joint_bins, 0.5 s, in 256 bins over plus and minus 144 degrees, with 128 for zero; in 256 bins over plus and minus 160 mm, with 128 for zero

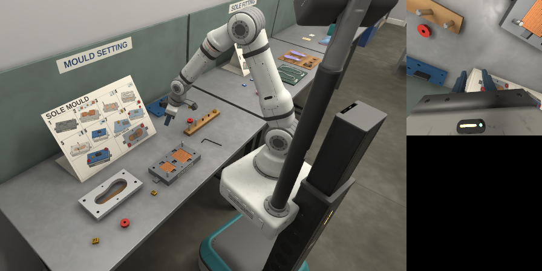R joints -21 26 121 -1 15 -20, 543 181 106, 30 11 -95, -65 75 -12, 35. Torso joints 478. Base. Camera -323 750 885, 56 -52 -64, -64 -77 6

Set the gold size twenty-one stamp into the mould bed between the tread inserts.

114 127 129 130 128 133 82 128 128 128 128
